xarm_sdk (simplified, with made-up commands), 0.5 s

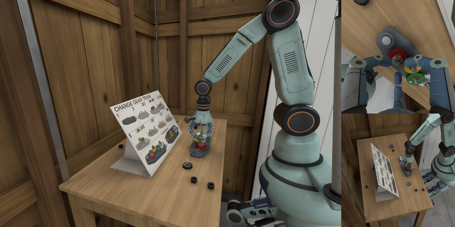R 317 10 60, 1 0 -100, 34 -94 0, 31, tips 0 -24 133, 21 11 133, -20 12 133. Base. Camera 215 718 404, 33 -90 -29, -94 -34 -2
arm.set_servo_cartesian([316.7, 10.1, 60.0, -180.0, -0.4, 20.0])
arm.set_gripper_position(186)
arm.move_thumb(0.0, -23.9, 132.7)
arm.move_index(20.5, 11.5, 133.0)
arm.move_middle(-20.2, 11.7, 132.7)
base.move(0.0, 0.0, 0.0)

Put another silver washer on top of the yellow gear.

arm.set_servo_cartesian([359.9, -83.2, 90.3, -179.9, 0.0, 8.0])
arm.set_gripper_position(187)
arm.move_thumb(0.0, -24.4, 132.8)
arm.move_index(20.8, 11.5, 132.9)
arm.move_middle(-20.2, 11.8, 132.6)
base.move(-0.1, 0.1, 0.0)
